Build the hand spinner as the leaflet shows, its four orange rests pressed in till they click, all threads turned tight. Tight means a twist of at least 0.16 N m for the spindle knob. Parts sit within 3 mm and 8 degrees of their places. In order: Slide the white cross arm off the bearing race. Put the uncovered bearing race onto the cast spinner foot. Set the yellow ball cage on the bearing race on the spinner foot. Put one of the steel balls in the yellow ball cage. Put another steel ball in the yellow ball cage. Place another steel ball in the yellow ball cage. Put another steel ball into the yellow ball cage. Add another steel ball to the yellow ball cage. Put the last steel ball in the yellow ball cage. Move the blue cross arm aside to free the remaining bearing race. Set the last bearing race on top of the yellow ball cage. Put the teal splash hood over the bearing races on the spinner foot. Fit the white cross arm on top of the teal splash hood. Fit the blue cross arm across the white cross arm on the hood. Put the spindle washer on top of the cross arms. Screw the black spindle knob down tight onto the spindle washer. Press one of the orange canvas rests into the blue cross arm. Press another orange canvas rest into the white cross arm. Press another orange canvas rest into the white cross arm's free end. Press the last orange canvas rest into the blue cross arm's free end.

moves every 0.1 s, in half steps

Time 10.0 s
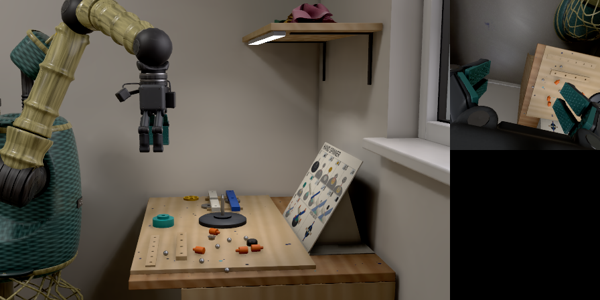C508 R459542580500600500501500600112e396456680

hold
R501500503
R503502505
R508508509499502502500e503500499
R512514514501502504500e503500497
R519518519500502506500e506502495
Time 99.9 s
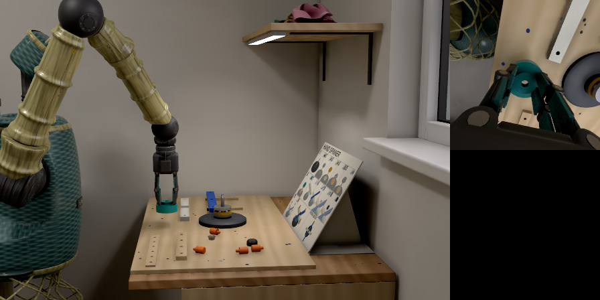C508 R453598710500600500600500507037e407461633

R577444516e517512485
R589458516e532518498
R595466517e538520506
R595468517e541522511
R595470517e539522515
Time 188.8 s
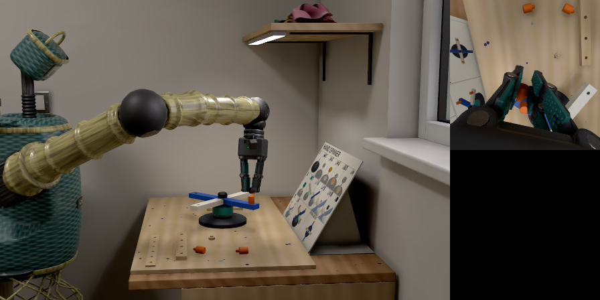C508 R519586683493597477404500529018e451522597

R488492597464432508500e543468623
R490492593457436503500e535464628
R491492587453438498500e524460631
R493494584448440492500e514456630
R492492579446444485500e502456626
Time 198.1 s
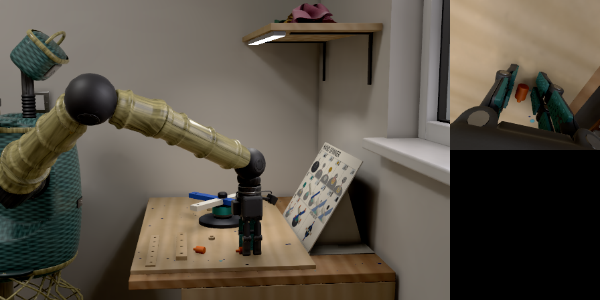C508 R516618634500600500518500402031e425513572

hold
hold
hold
hold
R497480503
R493460508499504496500
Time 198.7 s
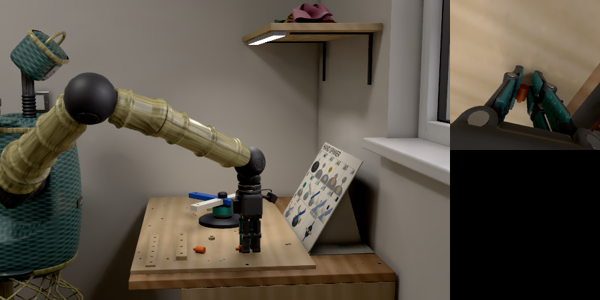C508 R516617634500600500518500402018e424512572

R480454529502512488500
R467460552503520478500
R454464572501528471500e458444512
R447466582500532466500e461432530
R447468582499532464500e465418550
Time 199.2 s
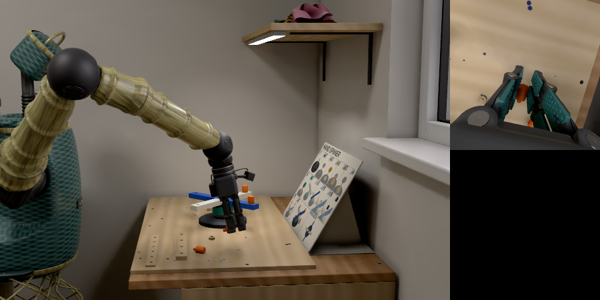C508 R505606651525597498495499400018e415499576

R450468579499532462500e471408573
R454470574496530461500e480408590
R456474566492528460500e493428590
R459476563490526459500e505442596
R462476561487526456500e517444621
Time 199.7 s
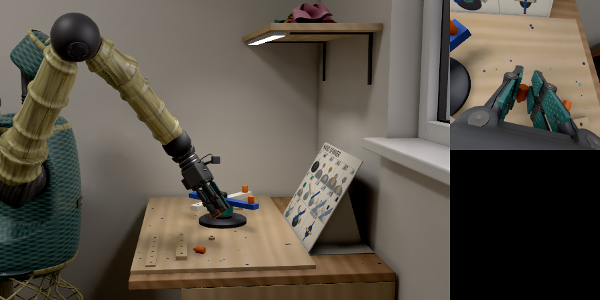C508 R493598669557580481469499405018e411477598

R462474561484526451500e524446644
R465474558481524452500e528456658
R469476551479522454500e532470665
R468478549476522455500e553502653
R465478552473524452500e579534634
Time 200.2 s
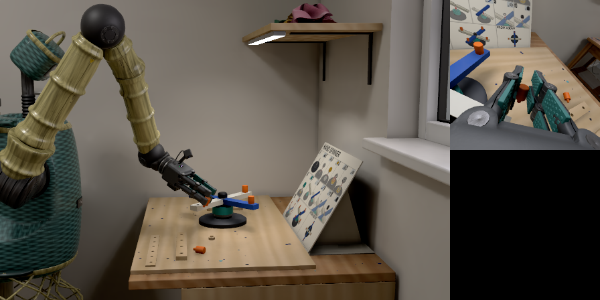C508 R484591684578544455450500414018e420468638

R465478550471524453500e572540644
R469480547471522457500e542530666
R469482545473520464500e509518673
R474490536475518471500e484514671
R485502522483512480500e479516634
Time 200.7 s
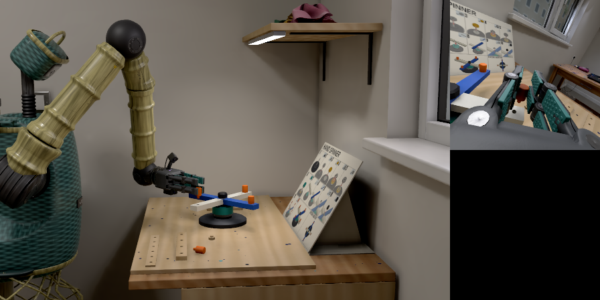C508 R476587695577504436436500423018e427475680

R492514512491506489500
R497516503
hold
R498502499
hold
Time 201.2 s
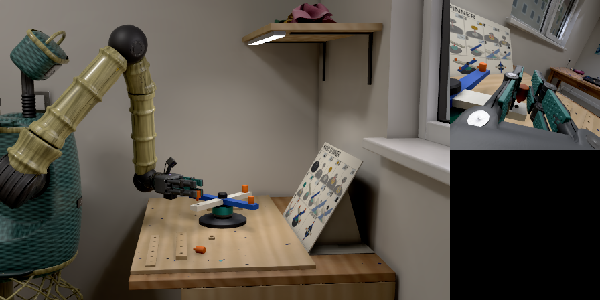C508 R475590696576500434434500424018e427478690

hold
R499506502
R496510505
R497510503
R498508499
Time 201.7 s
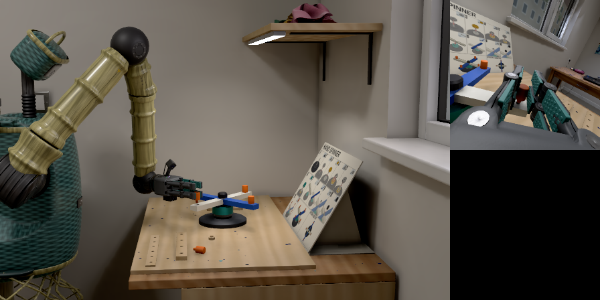C508 R475592697576500434434500424018e428479692

R503510497501500498500
R506510494
R504512495503500497500
R499512496508500494500
R497514497509500492500e516514497
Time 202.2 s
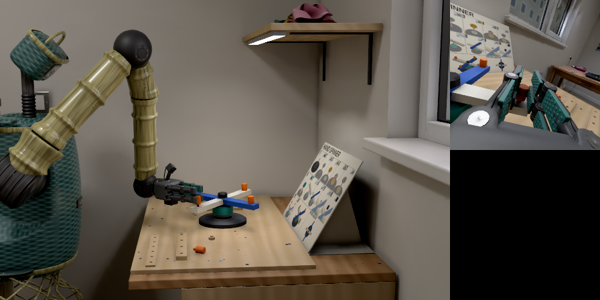C508 R476594695576499434435504425018e430481693

R499514497508500494500
R499514497506500495500
R498514499505500497500
R500518500
R500522500
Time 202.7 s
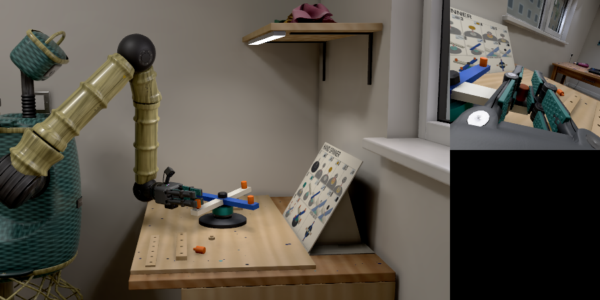C508 R475598695576499434435511425018e433484693

R500522500502500501500
R500522500
R501518498
R501516498
hold
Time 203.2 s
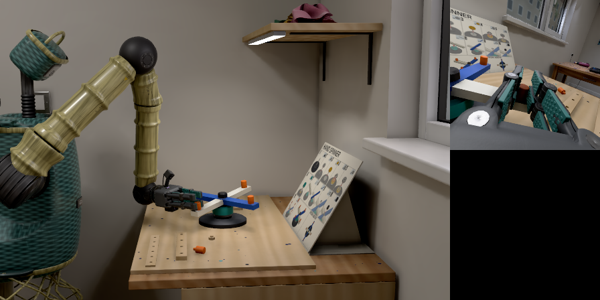C508 R475599695576498435435513425018e434486696

hold
R497504501500502506500
R497494501498502508500e495490488
R499488504494500511500e492486485
R501486503491500510500e490484491
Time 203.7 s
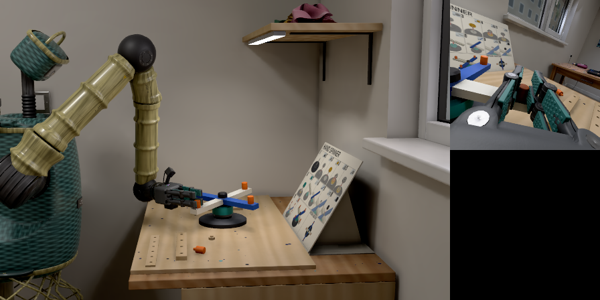C508 R475597696575499434434507425018e433484694

R501484503491500510500
R501486503491500508516
R501492503494500505500
hold
hold
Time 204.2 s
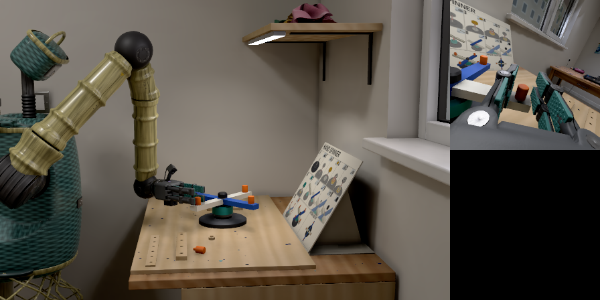C508 R476595696575500434434500425034e431482693

hold
hold
R500480500
R501460498e475468471
R500450487506498506500e469454438
R505458472512496514500e464446413
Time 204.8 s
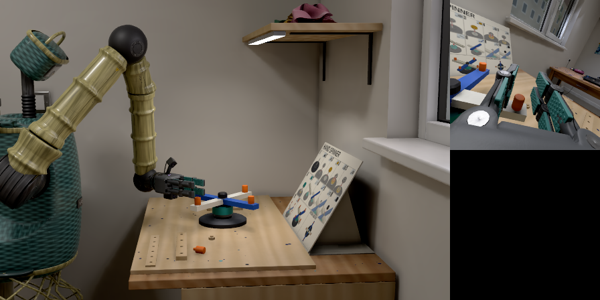C508 R476590696575500434434500425034e426476687

R508482454519494525500e462446394
R510508442526494531500e476460363
R512520437528492536500e473468351
R515522433528492536500e470478344
R511518438528492536500e471492332
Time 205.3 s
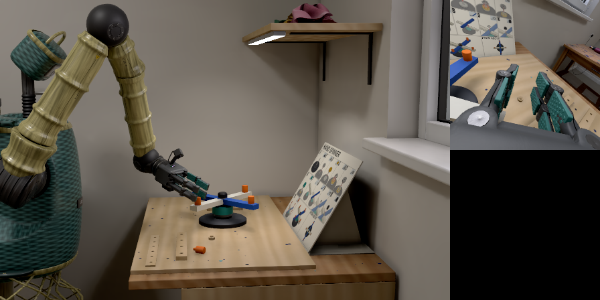C508 R479589680574537444439500420034e418466652

R508520440526492538500e472508323
R510522436526492538500e467520324
R510522436526492538500e460528334
R510520436526492538500e450528352
R510520434527492540500e447540355
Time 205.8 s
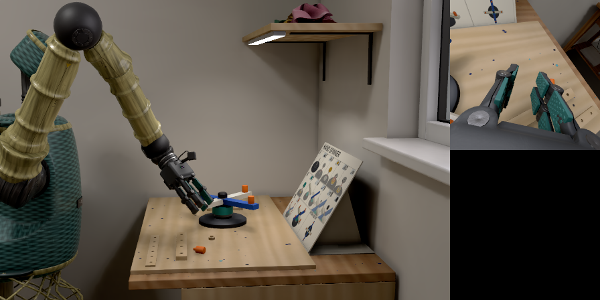C508 R481595665560569460445500416034e408471607

R511520430528492544500e454558353
R513522425529492549500e462578354
R512524422528490551500e471590365
R513526420528490551500e483598381
R511526426525490548500e496594406
